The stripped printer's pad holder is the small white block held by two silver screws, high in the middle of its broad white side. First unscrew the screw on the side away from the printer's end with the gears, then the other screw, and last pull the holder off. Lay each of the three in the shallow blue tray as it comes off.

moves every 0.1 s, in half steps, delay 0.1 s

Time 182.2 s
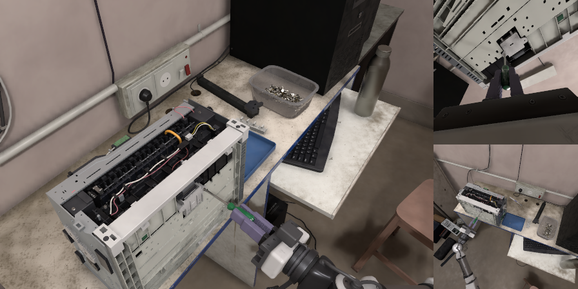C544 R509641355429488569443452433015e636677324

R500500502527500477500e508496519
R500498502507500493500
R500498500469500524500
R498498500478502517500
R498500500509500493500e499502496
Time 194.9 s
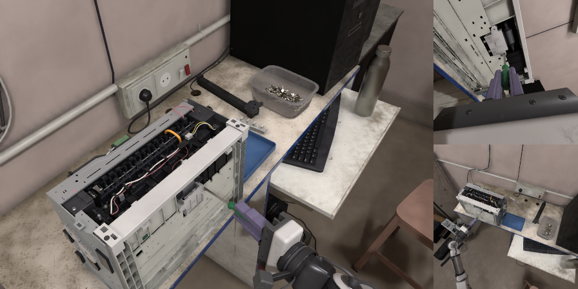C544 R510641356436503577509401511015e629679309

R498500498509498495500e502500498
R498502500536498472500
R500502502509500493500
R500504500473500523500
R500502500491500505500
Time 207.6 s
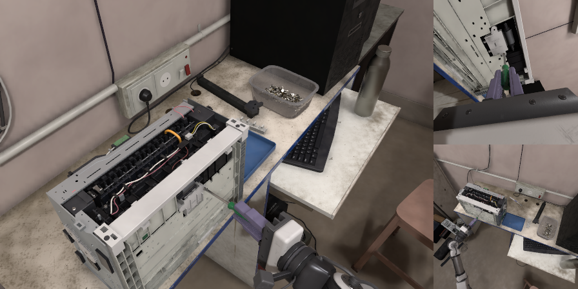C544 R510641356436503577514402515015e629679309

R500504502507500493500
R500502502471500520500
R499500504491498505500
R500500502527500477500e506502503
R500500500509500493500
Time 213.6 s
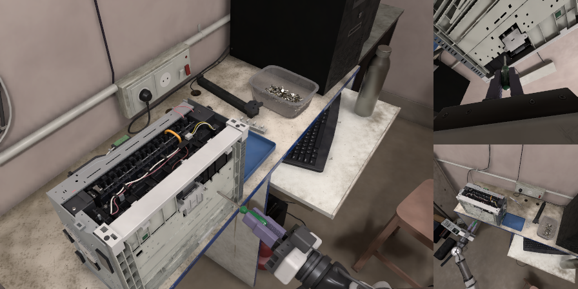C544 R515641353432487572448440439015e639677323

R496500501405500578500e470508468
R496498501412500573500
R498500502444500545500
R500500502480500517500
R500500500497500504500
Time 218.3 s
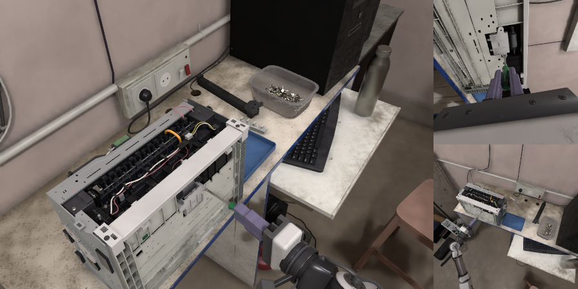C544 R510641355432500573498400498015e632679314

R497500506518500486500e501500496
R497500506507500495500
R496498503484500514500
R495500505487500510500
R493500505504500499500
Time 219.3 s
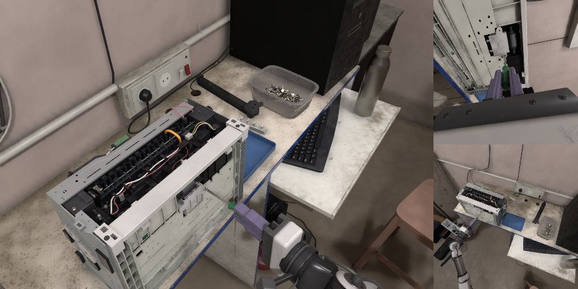C544 R510641355432500573499400498015e632679314

hold
R503498496
hold
hold
R498500502
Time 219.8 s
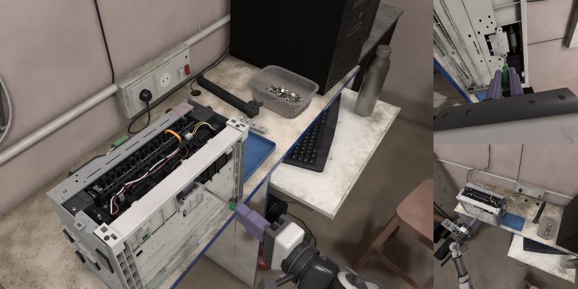C544 R510642355432500573498400498015e633679314

R496500501
R496500501493500507500
R498500500489500511500
R500500502504500497500
R502500502523500481500
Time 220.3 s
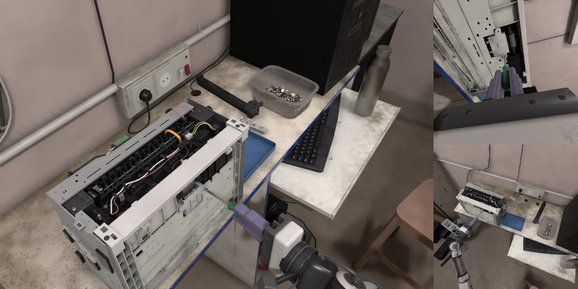C544 R510641355432500573501400501015e632679314

R502500502507500495500
R500498502482500514500
R498498500493500505500
R498498500518500486500e501502496
R498502498507500495500
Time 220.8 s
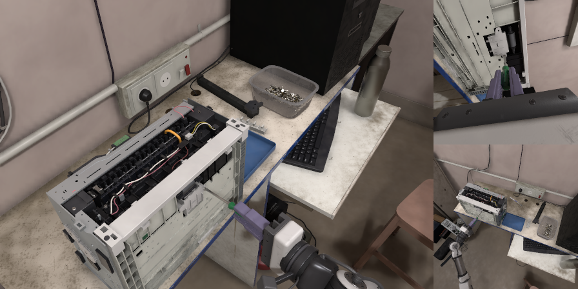C544 R510641355432499573496400495015e632679314

R498502500484500514500
R498500502487500510500
R497500504504500497500
R497500504509500493500
hold
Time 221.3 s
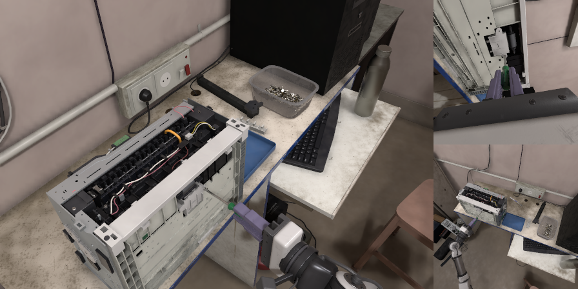C544 R510641355432500574499400498015e632679313

hold
R500500502
R504500499
hold
hold
hold
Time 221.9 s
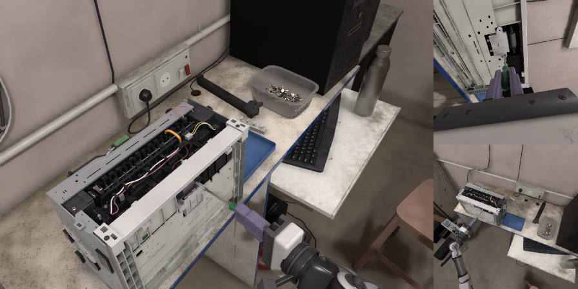C544 R510641355432500574498400498015e632679314

hold
R498500502
R496500501
R498500502491500507500
R500500502487500510500
R500500502504500497500
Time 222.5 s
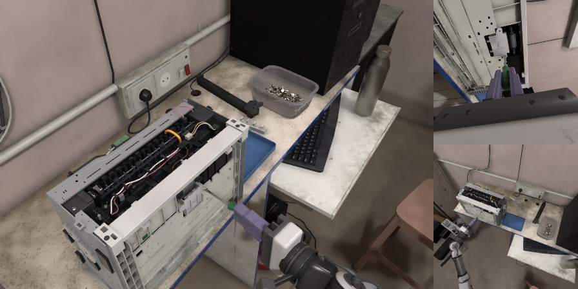C544 R510641355432500574501400502015e632679313

R500500502523500481500
R498500500507500495500
R498500498482500516500
R498500498495500505500e499500492
R500502500518498484500e506500503
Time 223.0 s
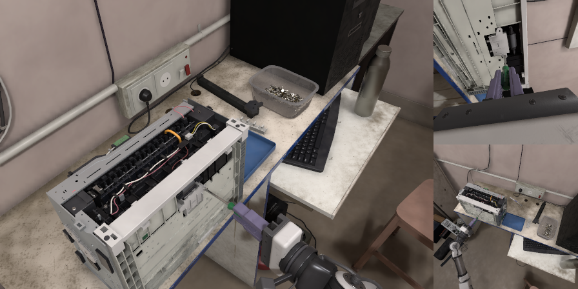C544 R510641355433500574502400502015e631679313

R500502500507498495500
R500502500482500514500
R500500500487500510500
R498500502503500496500
R498500502509498493500
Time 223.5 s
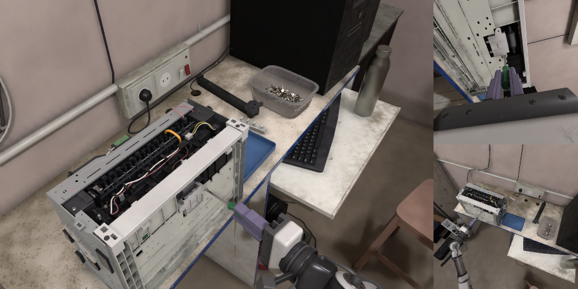C544 R510642355432500573501400501015e632679313

R498500500504500497500
hold
hold
R500500502536498471500
R499500504572498441500e513498524
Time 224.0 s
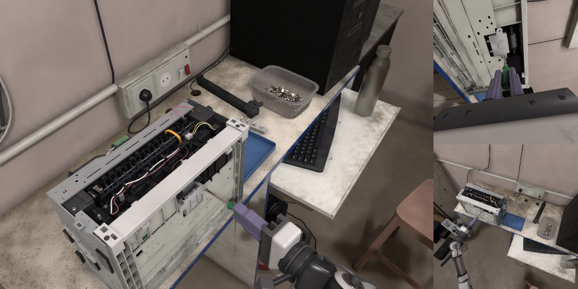C544 R509642356432499574497400496015e632679314

R499500504588498427500
R499500504591498425500
R499500504591500425500e519490551
R499502504590500427500
R501502506590500427500e520482565
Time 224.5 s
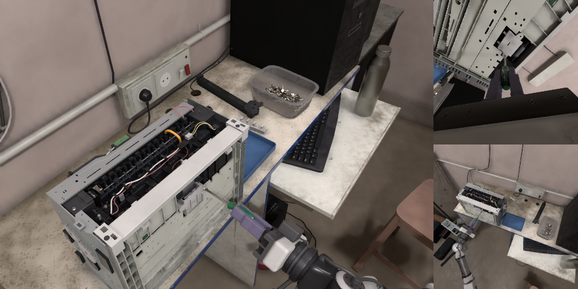C544 R509641355428489568444452433015e637677326

R501502506591500425500
R501500506591502425500
R501500508591502425500
R503500508591502425500
R503500510593502426500
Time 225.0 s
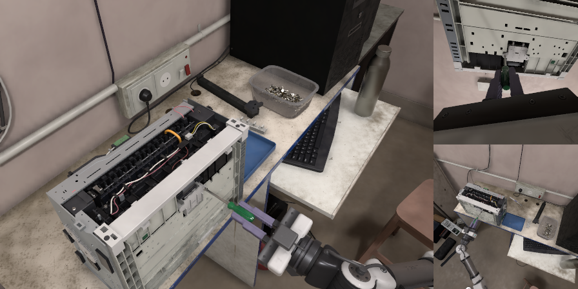C544 R509641355419490558446552434015e640668349

R503500510592502428500
R503500510592504428500
R501498510592504428500
R501498510592504428500
R501498510592502428500
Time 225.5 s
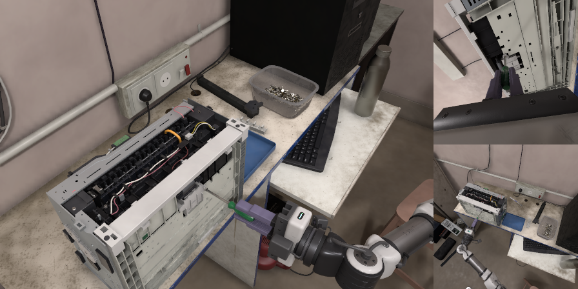C544 R509641355416501554502600501015e634648373

R501498510592502428500
R500498512593504426500
R500500512593504426500e420396544
R500500512590504427500e415394531
R500500514590504427500
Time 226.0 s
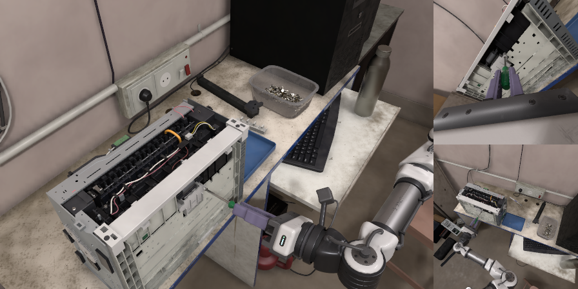C544 R509641354419511558555548568015e616622386

R500500514593506426500
R502500516588506431500
R504500515556508455500
R508500513
R513500510
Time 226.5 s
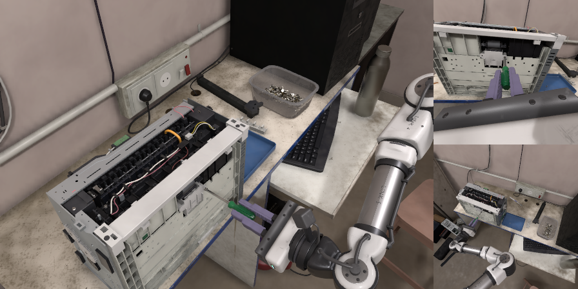C544 R509641353424512564558468575015e601605387

R517500506496510503500
R520500503464510529500
R520502501428510557500
R508502497407504574500
R503502496407500578500
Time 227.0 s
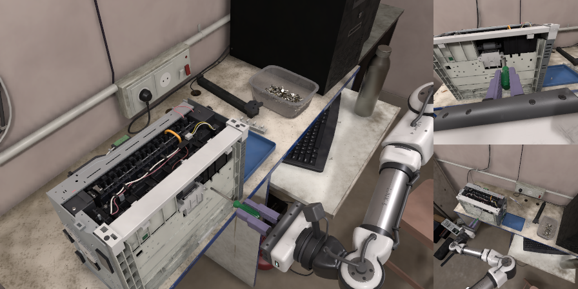C544 R512641354424513563565510576015e612619387

R505500495407500578500
R507500495407500578500
R504500497407500578500e577596450
R503502496407500576500
R503502496407500576500
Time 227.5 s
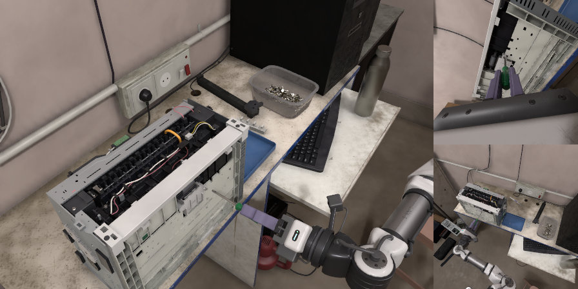C544 R513641353417505556523594527015e633645375

R505502495407500578500
R505502495407500578500
R503502494405500576500
R503502494405500576500
R503500496405502576500
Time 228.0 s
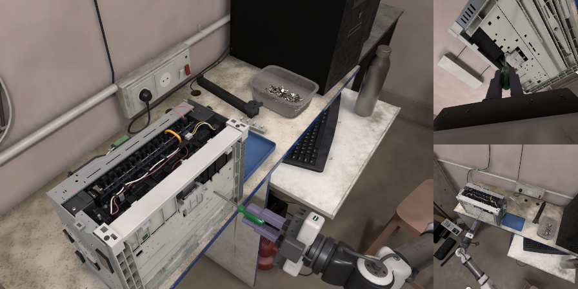C544 R514641353418492557457574448015e644666351

R503500494407502576500
R503500494407502576500
R504500497405502578500
R503500496405500578500
R500502498405500576500e482520437
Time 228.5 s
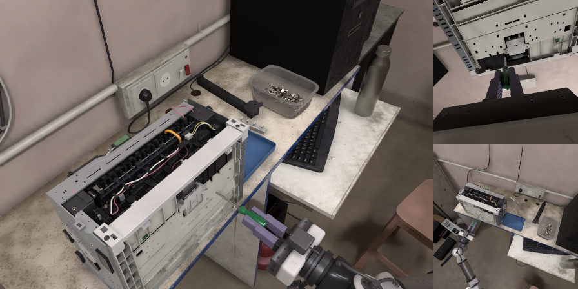C544 R515641352426488567438473427015e642675331

R496502499405502576500
R496500501405502576500
R496498501414502573500
R497498504445500547500e487502488
R498500502478500517500
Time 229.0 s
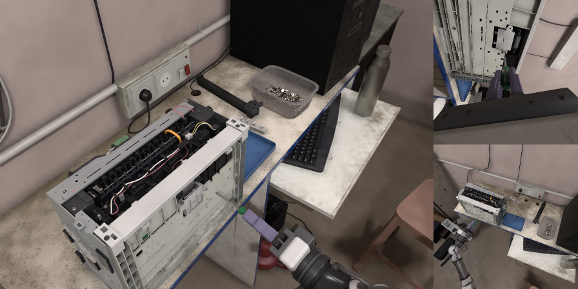C544 R514641352432496573484403480015e637678320

hold
R500500498500500500500
hold
R500500500
hold
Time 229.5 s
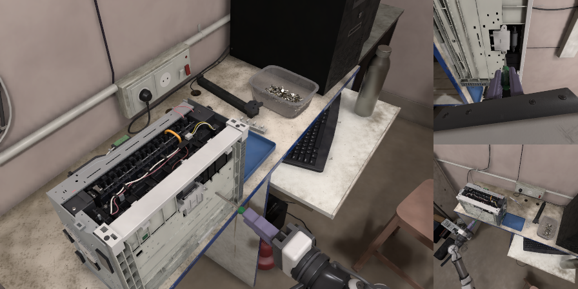C544 R514641352432498573487402485015e636678320

R492500503503496496500
R483500506505494495500
R481502510504494497500
R485502510
R491500505
hold
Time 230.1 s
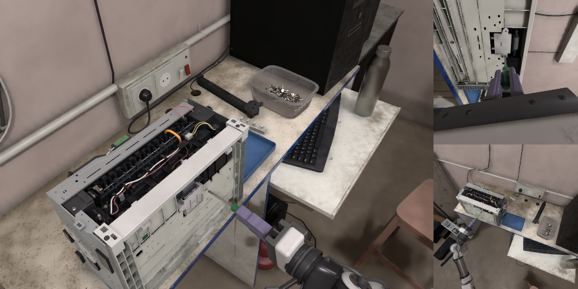C544 R510642354429497571485403481015e635679318

hold
hold
R497500504
R495500507498500502500
R495500505489500507500
R498500502487500510500
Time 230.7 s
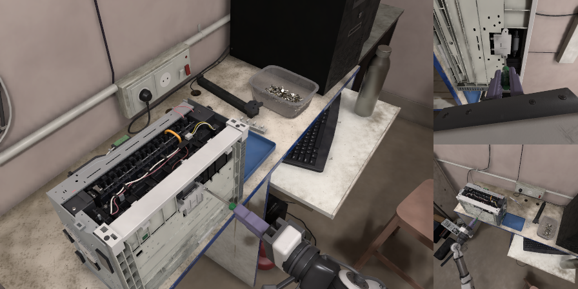C544 R510641355429498571486402483015e634679317

R498500502507500495500
R498500502525500481500
R496500501507500495500
R496500501482500516500
R498502502495500505500
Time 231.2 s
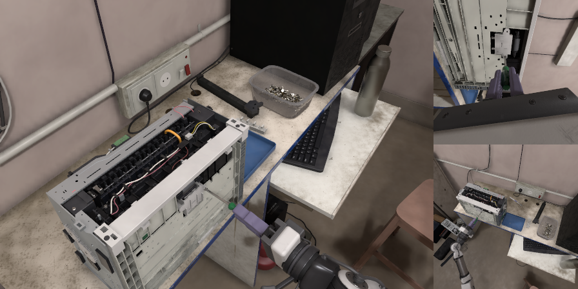C544 R510641355430498571485403482015e634679317

R497502504518498486500
R497502504507498495500e503500496
R497500504482500514500
R496500503485500510500
R495500505503500496500
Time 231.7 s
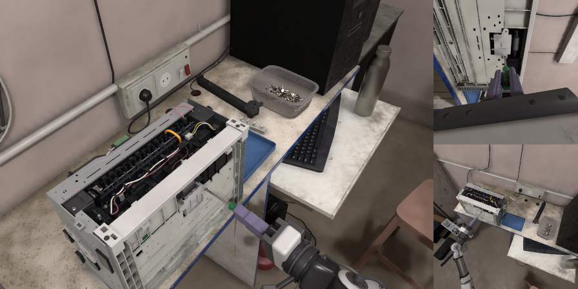C544 R510641355430498571488402486015e634679316

R495500505509500493500
hold
hold
R498500502
R502500500
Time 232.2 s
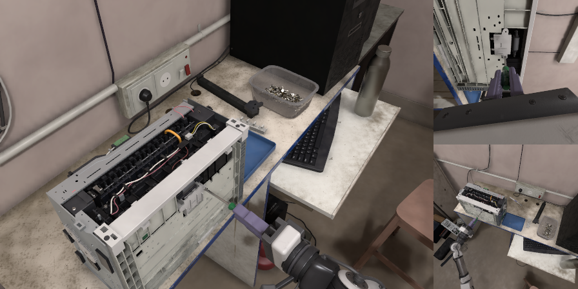C544 R510641355430498571485403482015e634679317

hold
hold
hold
R498502500
R496500501498500502500
R496500501491500507500
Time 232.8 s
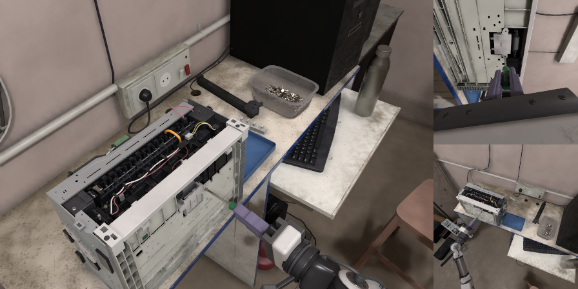C544 R510642355430498571485403482015e634679317

R496498501487498510500
R496500501506498497500
R496500501525498481500
R496502501507498495500
R498502502482498516500
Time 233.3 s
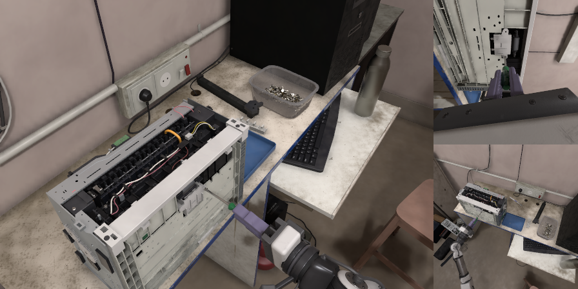C544 R510641355430497571481404478015e634679317

R497502504495498505500
R498500502518500484500
R500498500507500493500
R500498500482500514500
R498500500486500512500e496502485
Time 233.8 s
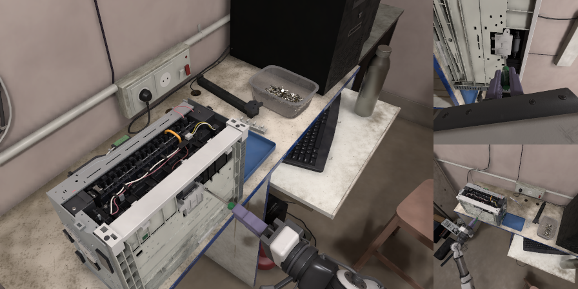C544 R509641355429497571485403481015e634679317

R496500501503500496500
R498500502509500493500
hold
hold
hold
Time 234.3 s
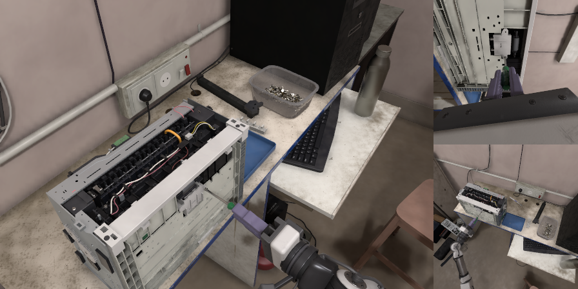C544 R509641355430497571485403482015e634679316

R497500504536498469500
R499500504573498439500
R499500506590498427500e515492540
R499500506593500426500
R499500506595500424500
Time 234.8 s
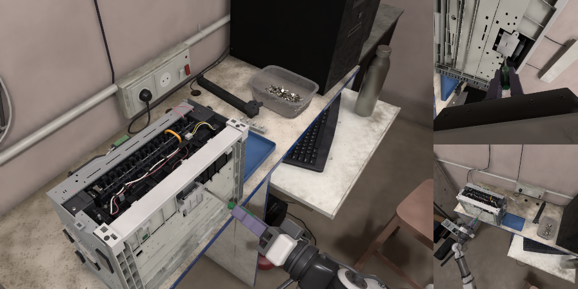C544 R509641355427493568451435442015e637677324

R499500506595500424500e513482568
R501500508593500426500
R501500508593500426500
R501498508595500424500
R501498508595502424500
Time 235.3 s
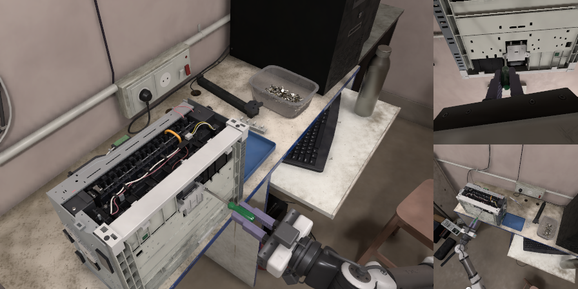C544 R509641355421492561441535428015e639670346

R501498510595502426500
R501498510595502426500
R501498510595502426500
R499498510595504426500
R499498510595504426500
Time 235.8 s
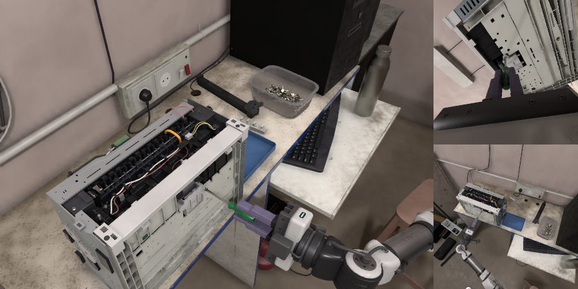C544 R509641355417500556491599488015e634652369

R498498512595502426500
R498498512595502426500
R498498512595504426500e428398553
R498498512595504424500e422394542
R498498514595504424500e419394530
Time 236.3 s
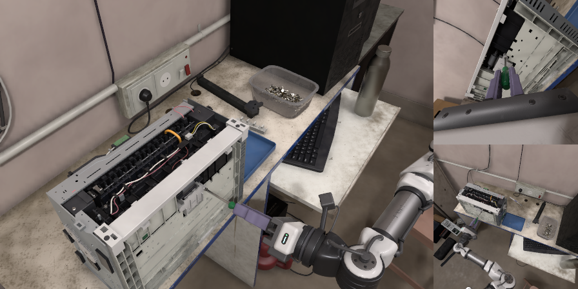C544 R509641354419507559550561561015e618628384

R498498514593504426500e419398517
R500498514588506431500
R502498514558506455500
R507498511525506481500
R511498508
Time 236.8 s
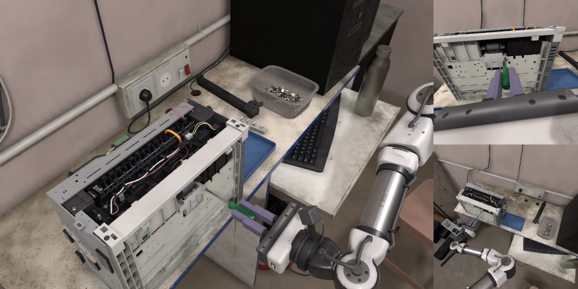C544 R509641353423509563561481577015e604609387

R514500504496510503500
R516500502464510529500
R518500500428508557500
R508500497409502575500
R503502496407500578500
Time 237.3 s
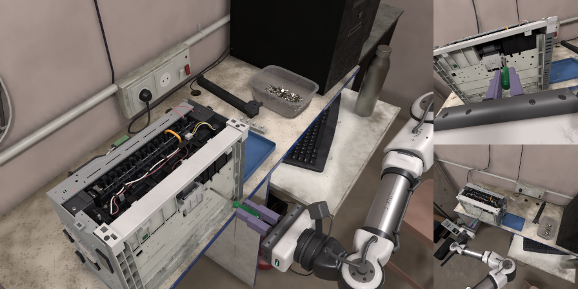C544 R512641354423510563563524574015e615624386

R503500494407500578500
R505500495407500578500e571596453
R505500495407500578500
R505502495407500576500
R505502495407500576500
